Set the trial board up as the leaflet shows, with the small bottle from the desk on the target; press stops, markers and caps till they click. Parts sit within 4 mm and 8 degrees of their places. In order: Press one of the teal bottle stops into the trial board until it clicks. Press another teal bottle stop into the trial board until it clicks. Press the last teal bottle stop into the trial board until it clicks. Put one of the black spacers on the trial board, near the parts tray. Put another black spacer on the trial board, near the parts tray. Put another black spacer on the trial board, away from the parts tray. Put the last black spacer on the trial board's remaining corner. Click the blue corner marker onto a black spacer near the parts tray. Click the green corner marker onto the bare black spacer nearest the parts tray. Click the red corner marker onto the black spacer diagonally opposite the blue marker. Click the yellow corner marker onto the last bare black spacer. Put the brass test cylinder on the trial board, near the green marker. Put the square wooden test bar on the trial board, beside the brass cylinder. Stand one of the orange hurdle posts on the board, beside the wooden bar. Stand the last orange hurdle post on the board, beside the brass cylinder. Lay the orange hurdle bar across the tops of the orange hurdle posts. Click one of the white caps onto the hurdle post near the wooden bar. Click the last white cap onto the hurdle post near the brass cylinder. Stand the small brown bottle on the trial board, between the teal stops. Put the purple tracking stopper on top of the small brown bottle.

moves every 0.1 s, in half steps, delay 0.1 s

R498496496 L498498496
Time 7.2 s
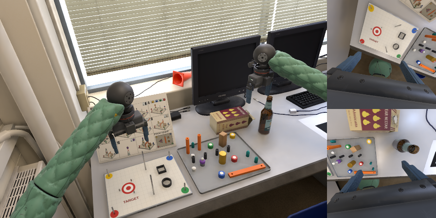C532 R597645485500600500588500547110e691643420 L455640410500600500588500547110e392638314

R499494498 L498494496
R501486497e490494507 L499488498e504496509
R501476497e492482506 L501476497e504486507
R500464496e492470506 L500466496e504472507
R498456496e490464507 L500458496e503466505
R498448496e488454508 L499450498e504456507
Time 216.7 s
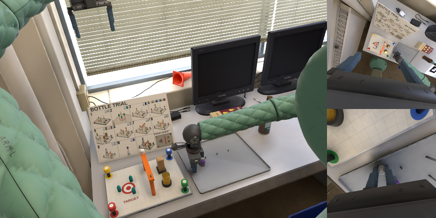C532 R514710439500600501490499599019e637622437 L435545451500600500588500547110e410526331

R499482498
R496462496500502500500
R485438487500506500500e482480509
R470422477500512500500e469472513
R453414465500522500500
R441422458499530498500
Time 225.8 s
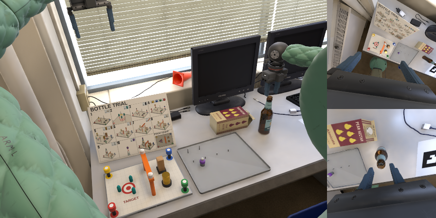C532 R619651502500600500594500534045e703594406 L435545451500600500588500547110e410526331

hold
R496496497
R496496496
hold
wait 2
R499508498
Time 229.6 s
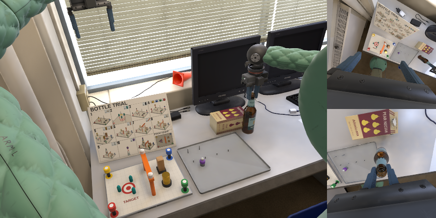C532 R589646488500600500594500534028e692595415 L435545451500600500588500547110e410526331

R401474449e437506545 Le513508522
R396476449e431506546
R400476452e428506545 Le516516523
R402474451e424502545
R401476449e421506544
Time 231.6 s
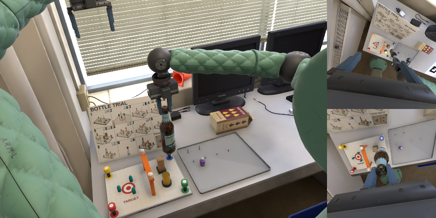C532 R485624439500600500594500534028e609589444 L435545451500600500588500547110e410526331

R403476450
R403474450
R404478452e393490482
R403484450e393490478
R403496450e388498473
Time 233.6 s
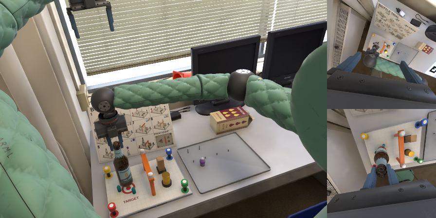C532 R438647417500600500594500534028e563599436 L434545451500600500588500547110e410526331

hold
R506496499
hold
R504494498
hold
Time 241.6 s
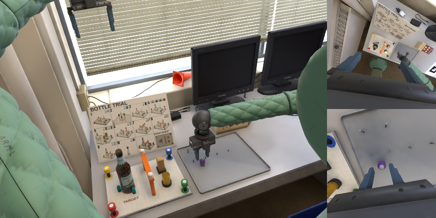C532 R525701448500600500594500534042e649620434 L435545451500600500588500547110e410526331

R501520497
hold
R499498498
R499496498500500500472
hold
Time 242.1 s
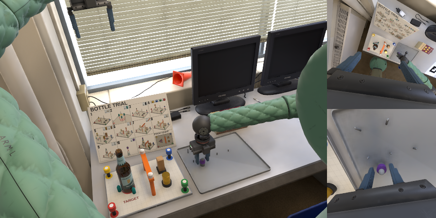C532 R525705448499600500594500534042e648622434 L435545451500600500588500547110e410526331

hold
hold
hold
hold
R499480498
R498460496
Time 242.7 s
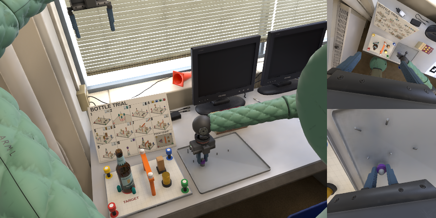C532 R525705448499600500594500534025e648622434 L435545451500600500588500547110e410526331

R496432496e491474509
R487414493e484468513
R469404487e470466517
R449410479
R431414474
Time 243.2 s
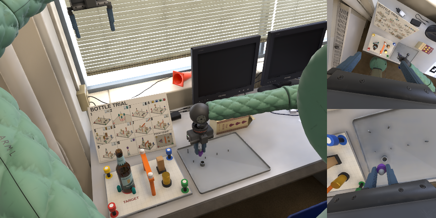C532 R519684445499600500594501534025e645613437 L435545451500600500588500547110e410526331

R421426472
R415436469
R412440468e403484520
R409444465
R406444464
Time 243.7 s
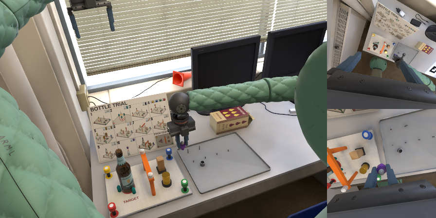C532 R500669439500600500594500534025e629609441 L435545451500600500588500547110e410526331

R406448464
R407448466e395486505
R405446467e396480503
R410448467
R406446464
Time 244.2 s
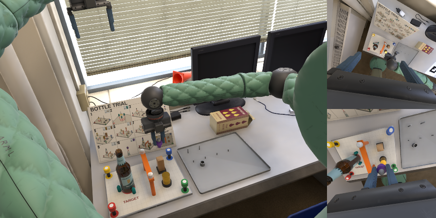C532 R475656431500600500594500534025e604604443 L434545451500600500588500547110e410526331

R409446465
R409448465e399478486
R409448465
R409452465
R415464469
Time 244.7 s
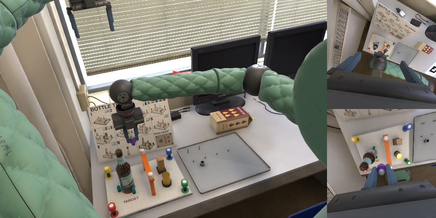C532 R449642421500600500594500534025e573596440 L434545451500600500588500547110e410525331

R429486475
R453510483
R480520492
R496516497
hold
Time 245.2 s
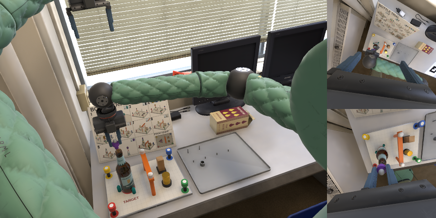C532 R437643417500600500594500534025e562597436 L434545451500600500588500547110e410525331

hold
hold
hold
R502498499
hold
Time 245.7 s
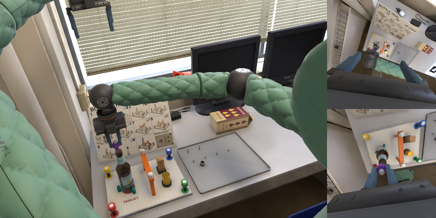C532 R437644417500600500594500534025e562598436 L434545451500600500588500547110e410525331

R506498499
R509498500
hold
hold
R502496499
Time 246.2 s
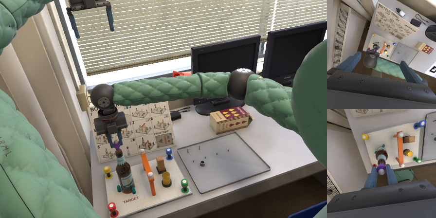C532 R438644418500600500594500534025e563598436 L434545451500600500588500547110e410525331

hold
hold
R504500498e492502497
R505504497
R505506497
R504506498
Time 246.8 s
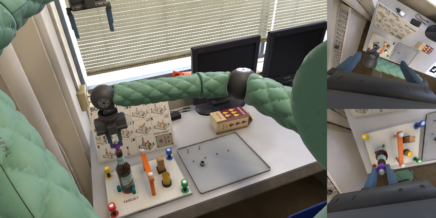C532 R438645418500600500594500534025e563597436 L434545451500600500588500547110e410526331

R502506499
R502506499
R502508499
R504508498
R504508498
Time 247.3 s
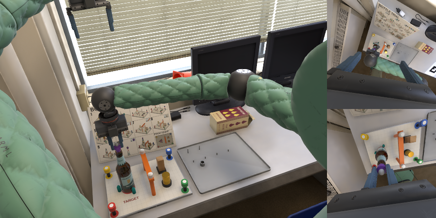C532 R438648418500600500594500534025e563599436 L434545451500600500588500547110e410525331

R502508499
R502508499
R502506499
R504502498
hold
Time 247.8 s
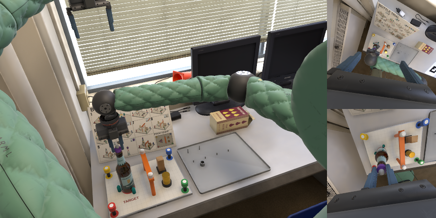C532 R438650418500600500594500534025e563600436 L434545451500600500588500547110e410525331

hold
R502500499500500500515
hold
hold
hold
hold
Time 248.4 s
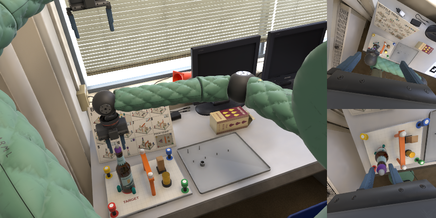C532 R438650417500600500594500534040e563601436 L434545451500600500588500547110e410526331

R504486498
R504472498
R504450498
R506430499e488468499
R520416499
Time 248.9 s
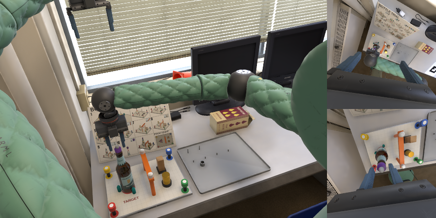C532 R438646417500600500594500534040e563598436 L434545451500600500588500547110e410525331

R540416500
R567436500
R589460503
R602484503e580500520
R605494503
